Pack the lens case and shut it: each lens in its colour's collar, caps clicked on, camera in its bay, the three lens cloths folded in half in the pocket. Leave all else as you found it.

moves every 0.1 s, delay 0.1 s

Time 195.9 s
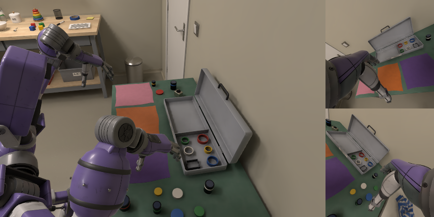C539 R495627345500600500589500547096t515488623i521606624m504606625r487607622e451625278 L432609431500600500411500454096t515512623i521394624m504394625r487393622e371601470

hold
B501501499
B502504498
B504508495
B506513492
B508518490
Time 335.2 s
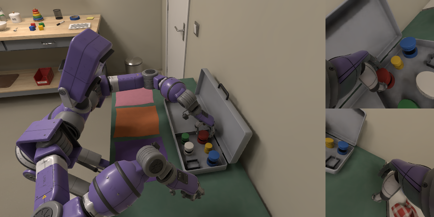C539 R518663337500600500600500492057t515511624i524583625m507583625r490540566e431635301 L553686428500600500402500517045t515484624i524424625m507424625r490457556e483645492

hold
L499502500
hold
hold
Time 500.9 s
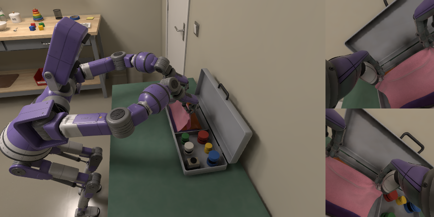C539 R535670454507600501598493516000t515540623i524553625m506555624r490543556e459632391 L529670496507600501402507483000t515459623i523448625m506449624r490457556e436635529

R490488498499500502500 L490488498500500503500
R489489499499500502500 L489489498
R488491498500500503500 L488491498500500502500
R487492498 L487492498499500502500
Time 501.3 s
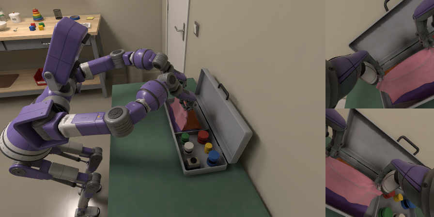C539 R531665453504600500599496517000t515540623i524553625m506555624r490543556e458628389 L524665495504600501401504483000t515459623i523448625m506449624r490457556e434632531

R486493497500500502500 L486493498499500502500
R485495498 L485495497500500502500
R485498497499500502500 L485497498500500502500
R485499497 L485499497
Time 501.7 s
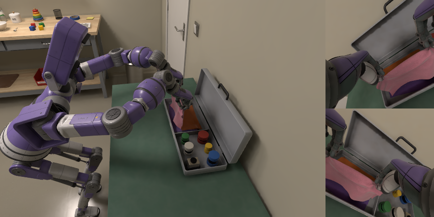C539 R526663452502600500599498517000t515540623i524553625m506555624r490543556e458627386 L519663494502600500401502483000t515459623i523448625m506449624r490457556e433631533

R486499498e497494491 L486500498e495496509
R488499498500500501500 L487500498500500501500
R490500498 L490500498
R492501498 L493500499
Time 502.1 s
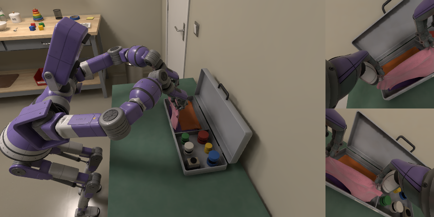C539 R520662451501600500599499517000t515540623i524553625m506555624r490543556e457625383 L513662493501600500401501483000t515459623i523448625m506449624r490457556e431630537

L496500500
hold
hold
hold
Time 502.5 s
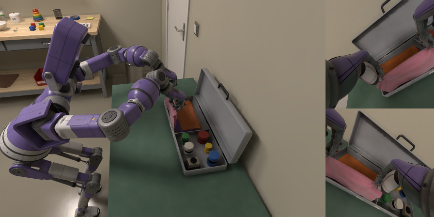C539 R518662451500600500599500517000t515540623i524553625m506555624r490543556e456625381 L511662493500600500401500483000t515459623i523448625m506449624r490457556e430630538

hold
hold
hold
hold
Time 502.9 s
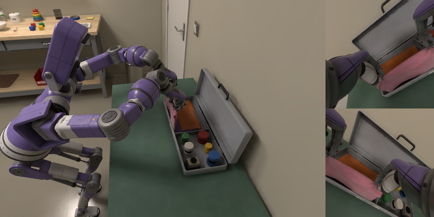C539 R518662451500600500599500517000t515540623i524553625m506555624r490543556e456625381 L511662493500600500401500483000t515459623i523448625m506449624r490457556e430630538

hold
hold
hold
hold
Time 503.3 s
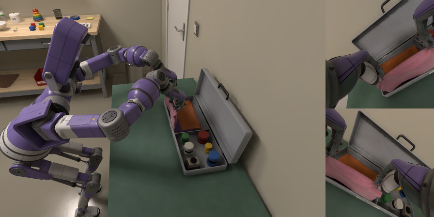C539 R518662451500600500599500517000t515540623i524553625m506555624r490543556e456625381 L511662493500600500401500483000t515459623i523448625m506449624r490457556e430630538

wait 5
R501502500 L501502500
R501504501 L502504500
R503507501 L503507500
R504509501 L503509500
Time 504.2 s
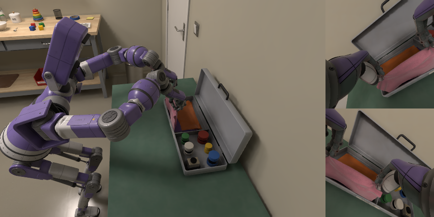C539 R518663451500600500599500517000t515540623i524553625m506555624r490543556e456626382 L511663493500600500401500483000t515459623i523448625m506449624r490457556e430631537

R505510500500500499500 L504510501500500499500
R505509501501500498500 L505509501
R506507501 L506508501500500499500
R507507501500500499500 L507507501500500499500
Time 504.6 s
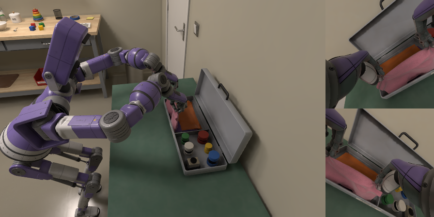C539 R520667451501600500599499517000t515540623i524553625m506555624r490543556e457628382 L513667493501600500401501483000t515459623i523448625m506449624r490457556e431633537

R508506501500500499500 L508506502500500498500
R508506501500500499500 L508505502
R508505501500500499500 L509505502
R509504502500500498500 L509505501501500499500
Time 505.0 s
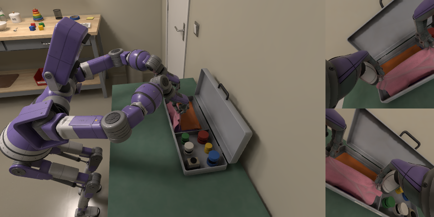C539 R523669452502600500599498517000t515540623i524553625m506555624r490543556e458629383 L516669494503600500401503483000t515459623i523448625m506449624r490457556e432634537

R509504502 L509504501
R509504502 L509504501500500498500
R509505502501500499500 L509504502
R509505502 L509505502
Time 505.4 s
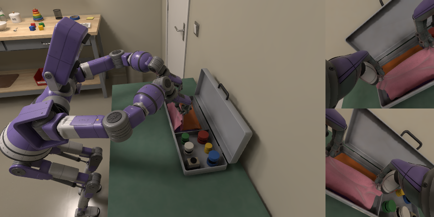C539 R527671452504600500599496517000t515540623i524553625m506555624r490543556e458630385 L520671494504600501401504484000t515459623i523448625m506449624r490457556e433636535

R508505501500500498500 L508505501500500499500
R508505501 L508506501501500498500
R508506501 L508506502
R509506501501500499500 L509506502
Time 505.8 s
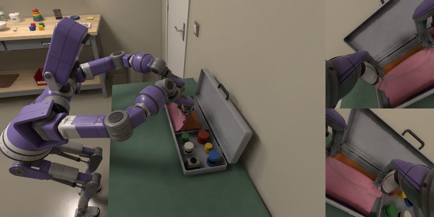C539 R530673453506600501598494517000t515540623i524553625m506555624r490543556e459632387 L523673495506600501402506484000t515459623i523448625m506449624r490457556e434637533

R509506502 L509505502500500499500
R508505502500500498500 L508505501500500498500
R507505502 L507505501
R507504501 L506505501
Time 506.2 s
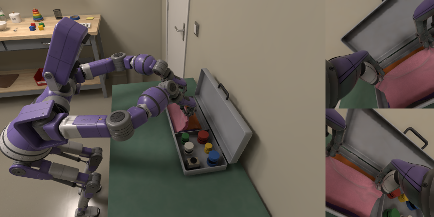C539 R534676454507600501598493517000t515540623i524553625m506555624r490543556e459633389 L527675496508600501402508484000t515459623i523448625m506449624r490457556e435639531

R506504501501500499500 L506504500500500499500
R504503500 L505503501
R502502500
hold
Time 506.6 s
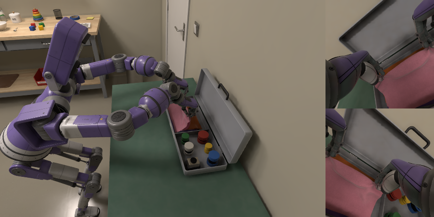C539 R536677454509600502598491516000t515540623i524553625m506555624r490543556e460635391 L529677496509600501402509484000t515459623i523448625m506449624r490457556e436640530

hold
hold
R501501500 L501501500
R503502501 L503502500
R504503501 L504503501
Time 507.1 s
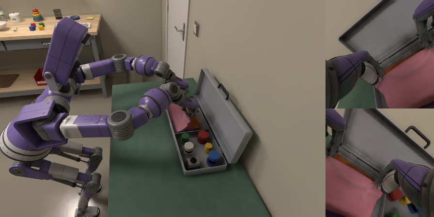C539 R537677454509600502598491517000t515540623i524553625m506555624r490543556e460635391 L530678496509600501402509484000t515459623i523448625m506449624r490457556e436640530

R505503501500500499500 L505503501500500499500e501498498
R505503500 L505504500
R505503500 L505503500
R505503501 L505503501500500499500
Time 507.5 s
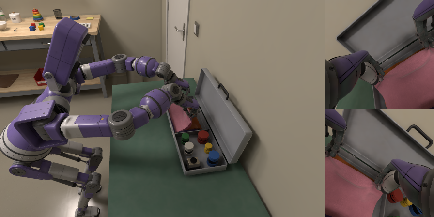C539 R539679454509600502598490517000t515540623i524553625m506555624r490543556e460636392 L532679496510600501402510484000t515459623i523448625m506449624r490457556e437640528

R505504501500500499500 L505503502
R505504501 L505504502
R505503501500500499500 L504504501
R504503501 L504504500501500499500
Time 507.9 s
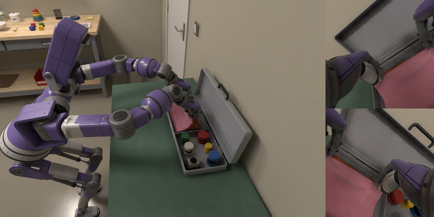C539 R541680455510599502598490517000t515540623i524553625m506555624r490543556e460637394 L534680497510599501402510484000t515459623i523448625m506449624r490457556e437640527

R504504501500500499500 L505504501
R505504500 L505504500500500499500
R505504501500500499500 L505504501
R504504501 L504504501500500499500
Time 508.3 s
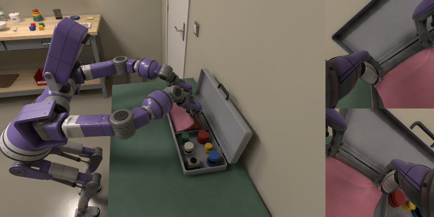C539 R543682455511599502598489517000t515540623i524553625m506555624r490543556e460638395 L536682497511599502402512484000t515459623i523448625m506449624r490457556e438642526

R504504501500500499500 L504504501
R504504501 L504504500500500499500
R504504501501500499500 L504504501
R504505501 L504504501500500499500
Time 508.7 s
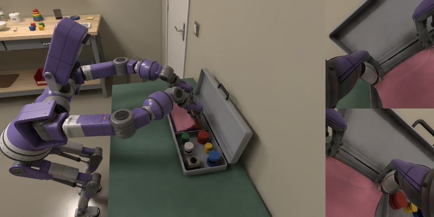C539 R544683456512599502598488517000t515540623i524553625m506555624r490543556e461639397 L537684497512599502402513484000t515459623i523448625m506449624r490457556e439643524

R504505500500500499500 L504504501501500498500
R504505500500500499500 L504505500
R504505500500500498500 L504506500
R504505501 L504505501500500499500
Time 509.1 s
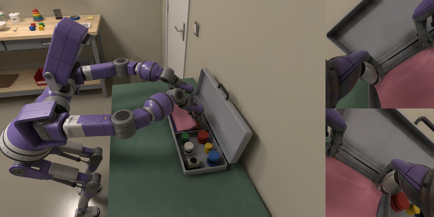C539 R546685456514599502598486517000t515540623i524553625m506555624r490543556e461640398 L539686498514599503402514484000t515459623i523448625m506449624r490457556e439644523

R503504501500500499500 L503504501
R503504501500500499500 L503504501500500499500
R503505500 L503505500500500499500
R503506500500500499500 L503505500500500498500
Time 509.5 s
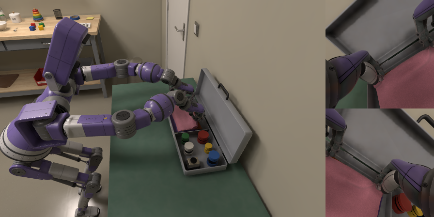C539 R548687456515599502597484517000t515540623i524553625m506555624r490543556e461642399 L541688498515599503403516484000t515459623i523448625m506449624r490457556e439645522

R503505501501500498500 L503505500
R503505501 L503505501500500499500
R504505500500500499500 L503505500500500499500
R504505500500500499500 L504506501
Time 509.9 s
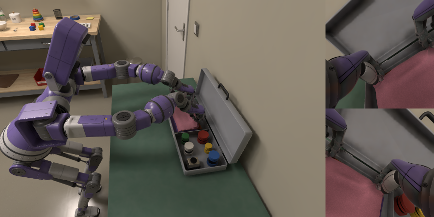C539 R549689456517598503597483517000t515540623i524553625m506555624r490543556e461643399 L542689498517599503403517484000t515459623i523448625m506449624r490457556e440646522

R503505501 L504505501501500498500
R503505501500500499500 L503505501
R502503501500500499500
hold
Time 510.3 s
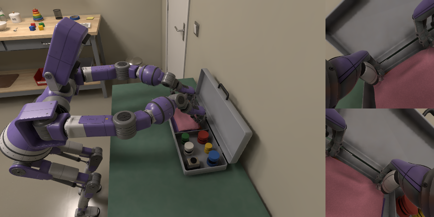C539 R550691456518598503597481517000t515540623i524553625m506555624r490543556e461644401 L543692499519598503403519484000t515459623i523448625m506449624r490457556e440648521

hold
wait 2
R500500500500500499500 L501500500
R501500500500500498500 L501500500500500498500
R502500500501500497500 L502500500500500496500
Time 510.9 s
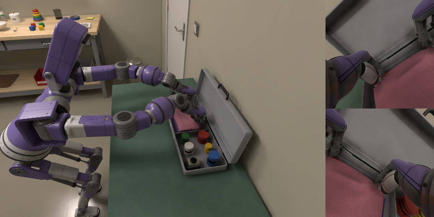C539 R550691457519598503597481517000t515540623i524553625m506555624r490543556e461645401 L543692499519598503403519484000t515459623i523448625m506449624r490457556e440648520

R502500500501500496500 L502500501501500495500
R502500500501500495500 L502500501501500495500
R503500500501500494500 L502500500501500495500
R503500501501500494500 L503500500501500495500
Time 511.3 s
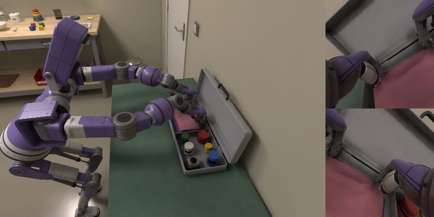C539 R551691457525597504595475516000t515540623i524553625m506555624r490543556e461645399 L544691499525597504405525484000t515459623i523448625m506449624r490457556e439649522

R502499501501500495500 L503499501501500494500
R502499501501500495500 L503499501501500494500
R502499500501500495500 L502500501501500495500e500499503
R502500500501500496500 L502500500500500496500
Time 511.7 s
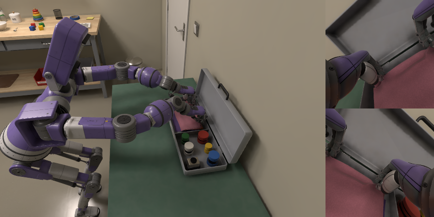C539 R553691457532595505593468516000t515540623i524553625m506555624r490543556e461646397 L546691499533594506407533484000t515459623i523448625m506449624r490457556e438650524

R502500500501500497500 L502499500500500497500
R501500500500500498500 L501500500500500498500
R501500500500500498500
hold
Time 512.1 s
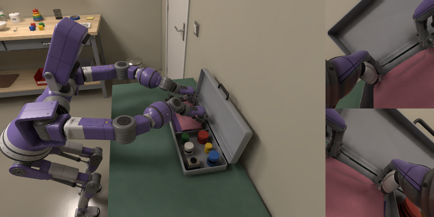C539 R553691457536593506592463516000t515540623i524553625m506555624r490543556e461647396 L547691499537593506408537485000t515459623i523448625m506449624r490457556e438650525

R500500500500500500500
hold
hold
hold
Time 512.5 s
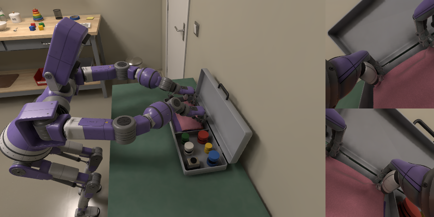C539 R554691457537593506591463516000t515540623i524553625m506555624r490543556e461647396 L547691499537593506409537485000t515459623i523448625m506449624r490457556e438650525

R498496500500500502500 L498496500500500501500
R496492499499500504500 L496492499500500503500
R493487499499500506500 L493487499499500506500
R491486499499500507500 L492485498499500507500
R491485499499500507500 L491485499499500507500
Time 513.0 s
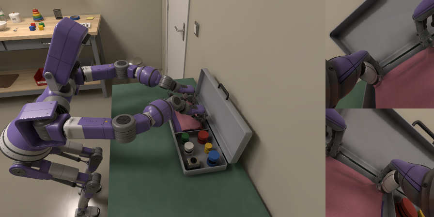C539 R552688457532594506593467516000t515540623i524553625m506555624r490543556e461644396 L545688499533594505407533484000t515459623i523448625m506449624r490457556e438648525

R492484498499500506500 L491485498499500507500
R491485498499500505500 L491485499499500506500
R491485498499500505500 L491484498499500505500
R490485498499500505500 L490485499499500504500
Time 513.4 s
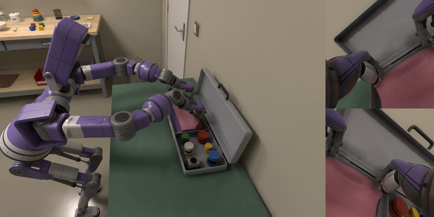C539 R547681456524597504596476516000t515540623i524553625m506555624r490543556e460639395 L540681498524597504404524484000t515459623i523448625m506449624r490457556e438643526

R490485498499500504500 L490485498499500504500
R490485498499500503500 L490485498500500504500
R490485499500500503500 L490486498500500504500
R490484499500500503500 L490485499499500503500
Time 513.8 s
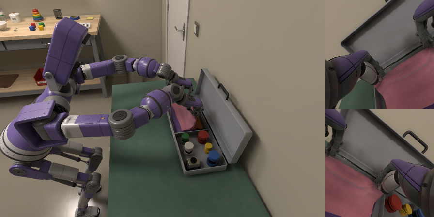C539 R544676455519598503597481517000t515540623i524553625m506555624r490543556e460636393 L537676497519598503403519484000t515459623i523448625m506448624r490457556e437640527

R490485498499500503500 L490484499499500503500
R490485498499500503500 L490484498e497488504
R490485498 L490484498500500502500
R490485498500500502500 L490485498500500502500
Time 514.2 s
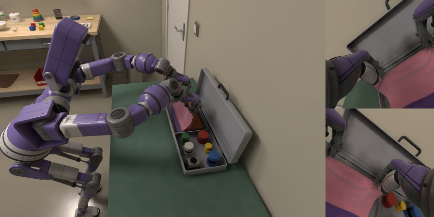C539 R539670455515599502597485517000t515540623i524553625m506555624r490543556e459632391 L532670497515599502403515484000t515459623i523448625m506448624r490457556e436636529

R492484499500500502500 L491485498
R495484499 L495484499500500501500
R499483500 L500484500
R505485501500500499500 L506485501500500500500
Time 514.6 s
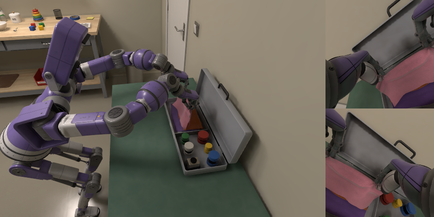C539 R536663454513599502598487517000t515540623i524553625m506555624r490543556e459628390 L529663496514599502402514484000t515459623i523448625m506448624r490457556e435633530

R511489502500500498500 L511488502500500498500
R515492503500500497500 L514492503500500497500
R517495503501500496500 L516496503501500497500
R517498503501500496500 L517499502501500497500
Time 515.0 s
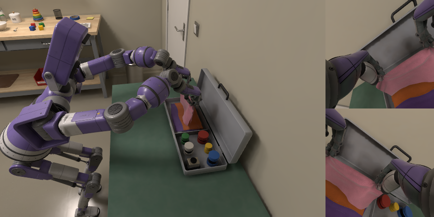C539 R540658455515599502597485517000t515540623i524553625m506555624r490543556e459627394 L533658497515599502403515484000t515459623i523448625m506448624r490457556e436631527

R517501502 L518500503501500496500
R517501503500500497500 L518501503501500496500
R517501504500500496500 L517501504500500497500
R517501503 L516501502500500497500
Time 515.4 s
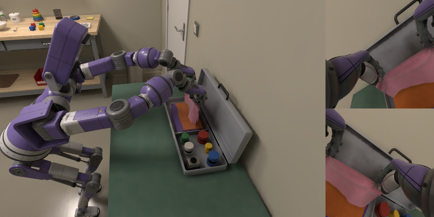C539 R547658456519598503597481517000t515540623i524553625m506555624r490543556e459628400 L540658498520598503403520484000t515459623i523448625m506448624r490457556e439631521

R515501502501500497500 L515500502500500497500
R512500502 L512500502501500497500
R508500501500500498500 L508500502
R504500502 L504500501
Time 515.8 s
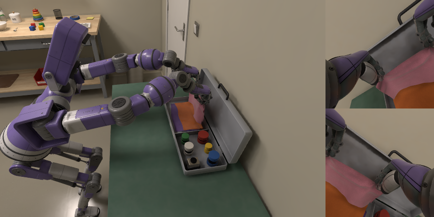C539 R553658457523597504596477516000t515540623i524553625m506555624r490543556e459629406 L546658499523597504404523484000t515459623i523448625m506448624r490457556e441632515

R502500500 L502500501500499499500
hold
hold
hold
